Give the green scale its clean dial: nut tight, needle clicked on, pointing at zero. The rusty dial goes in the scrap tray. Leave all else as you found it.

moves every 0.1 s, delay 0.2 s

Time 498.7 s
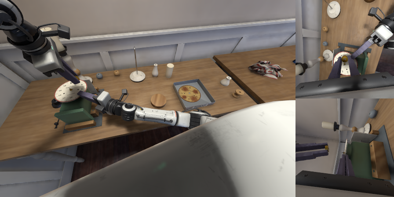C553 R418596324408500540500600500001e554603289 L422578330490595529548530418025e387534251 E478554

R499506499500504500500
hold
R501501500500500500512
R500500500
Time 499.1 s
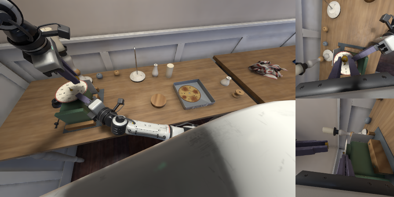C553 R417597322416500555501600500001e547608277 L422578330490595529548530418025e387534251 E478554

R500498500
hold
R500499500
hold
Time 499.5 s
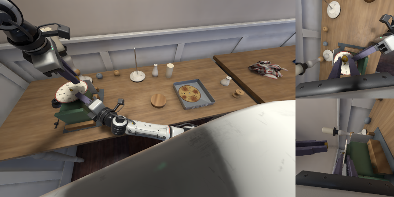C553 R417597322416500555501600500013e547608277 L422578330490595529548530418025e387534251 E478554

hold
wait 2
R505500497 L495502500498497499500
R510500493 L490505500496493497500
R514499490 L485508500493489496500
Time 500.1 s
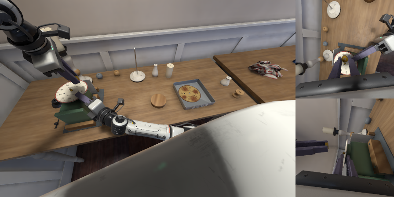C553 R417597322416500555501600500013e547608277 L421578330490595529549530418025e387534251 E478554

R515496490499500499517 L482510500491486495500
R515489493498500497500 L480510499491485495500
R514484495497498495500 L480510499491485495500
R519486498496495493500 L480510500491485495500
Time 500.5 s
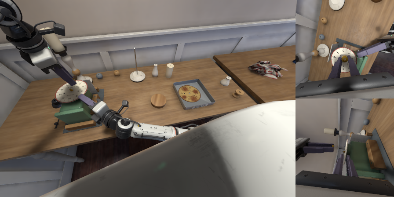C553 R424596318416502555502600499013e553609277 L414582330493599516565516426025e388535253 E478554

R526492501496492493500 L482511500491486495500
R532495503496491493500 L487515500494490497500
R533496503496491493500 L494518500498495499500
R524497502497492495500 L498517500499498500500
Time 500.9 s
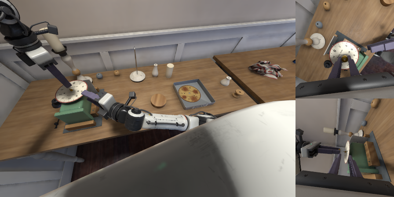C553 R433591318413514547512599494030e562603289 L406587330499600501580501440025e392535257 E478554

R515498502499495497500 L499513500
R507499501499498499500 L500510500
L500509500
hold
